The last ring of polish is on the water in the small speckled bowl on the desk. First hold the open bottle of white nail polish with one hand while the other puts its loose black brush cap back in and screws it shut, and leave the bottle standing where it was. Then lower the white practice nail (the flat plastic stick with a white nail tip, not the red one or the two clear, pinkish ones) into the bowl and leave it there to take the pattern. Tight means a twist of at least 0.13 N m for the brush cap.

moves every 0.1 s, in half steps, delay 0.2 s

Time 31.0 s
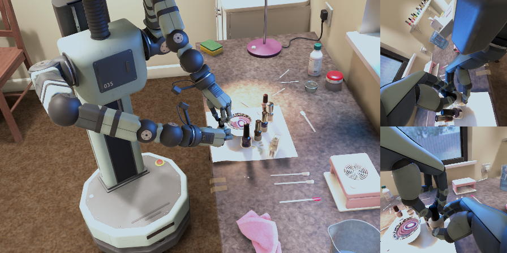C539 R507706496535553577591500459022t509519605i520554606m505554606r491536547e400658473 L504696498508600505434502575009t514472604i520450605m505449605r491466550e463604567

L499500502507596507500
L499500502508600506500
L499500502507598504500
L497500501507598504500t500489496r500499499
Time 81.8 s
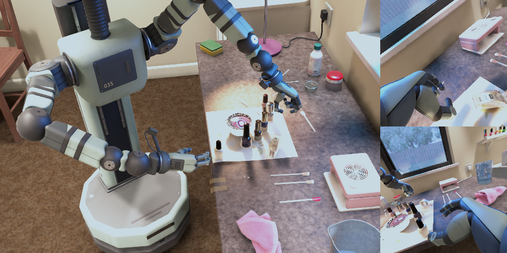C539 R486710477545542579587500451047t512509605i520569606m505569605r492534556e379663465 L566715523494597476400494500014t514480590i515445591m505463562r491466555e498622560

L565530518518482495500t501492497i502508496m500500498r500500498
L549522514512486496500t500499500i500500499m500500499r500500499
L529512510508492498500t500500501i499498501m500500501
L513502506504496498500i499496502m500500501
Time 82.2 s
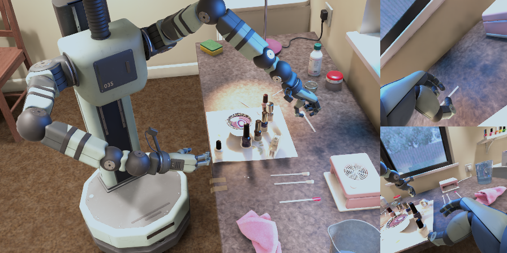C539 R487710477544543579587500451047t512509605i520569606m505569605r492534556e379663465 L583724527500600491401499483005t515474589i516449590m505463561r491466555e504635553

hold
L497498501
hold
hold
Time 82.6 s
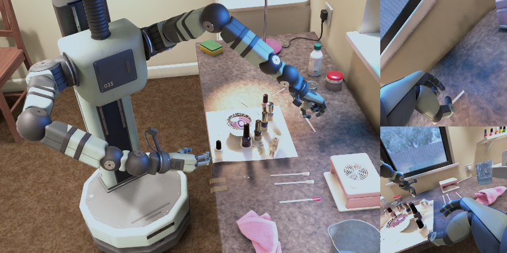C539 R487710477544542579587500451047t512509605i520569606m505569605r492534556e379663465 L585724528501600493402500481009t514476591i515445592m505464562r491466555e505637552

L497504501
L499512502
L500524500
L501532498
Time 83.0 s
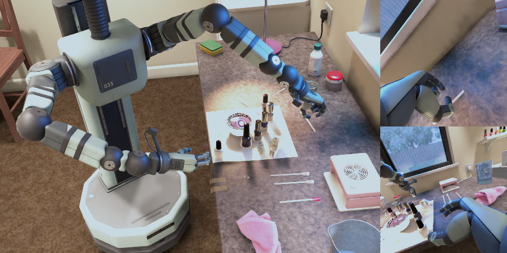C539 R487710477544542579587500451047t512509605i520569606m505569605r492534556e379663465 L585726528501600493402500481009t514476591i515445592m505463562r491466555e505638552

L501532498500502500500
L500530500
L499524502
L499516502
